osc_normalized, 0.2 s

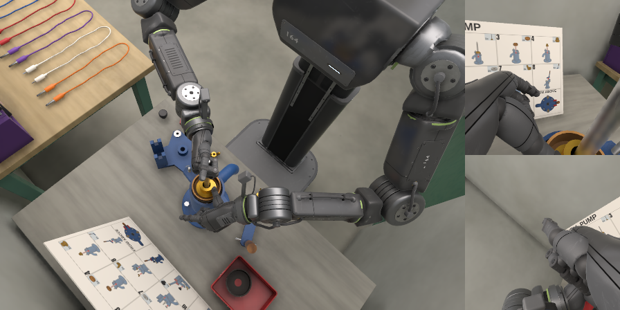R 439 46 375, -13 99 2, 99 13 2, 0, tips 46 84 66, 19 38 45, 4 38 44, -10 36 40, -24 32 46. L 499 12 219, -1 -74 -67, -100 1 1, 66, tips 9 16 101, 12 -89 104, 5 -36 62, -8 -34 56, -18 -33 50. Base. Camera 616 144 962, -34 -20 -92, -68 73 9

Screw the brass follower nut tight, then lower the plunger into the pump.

[0.001, 0.002, 0.000, 0.000, 0.000, 0.000, 1.00, 0.000, 0.000, 0.000, 0.000, 0.000, 0.000, 0.000, 0.000, 0.000, 0.000, 0.000, 0.000, 0.000, 0.000, 0.000, 0.037, -0.025, -0.002, 0.000, 0.000, 0.000, -0.21, 0.002, -0.017, 0.009, 0.000, 0.000, 0.000, 0.000, 0.000, 0.000, 0.000, 0.000, 0.000, 0.000, 0.000, 0.000, 0.000, 0.000, 0.000]
